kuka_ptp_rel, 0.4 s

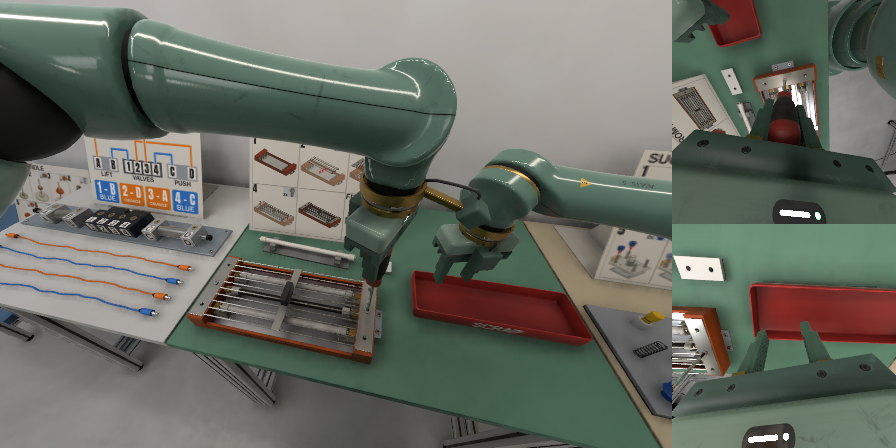R joints 101 66 -92 129 -125 108 31, 392 -271 101, 0 0 -100, -5 -100 0, 45. L joints 126 -4 -97 93 144 -96 -12, 369 -99 197, 1 -1 -100, -72 70 -1, 29. Torso joints 282. Base. Head -8 43. Camera 171 -11 473, 73 -10 -68, -13 -99 0

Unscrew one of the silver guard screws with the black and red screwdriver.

R: PTP_REL {A1 -0.10, A2 -0.04, A3 -0.05, A4 -0.06, A5 -0.04, A6 -0.09, A7 0.02}
L: PTP_REL {A1 8.86, A2 -1.78, A3 -8.54, A4 -0.12, A5 5.76, A6 11.15, A7 39.81}
L: GRIP(0.0)
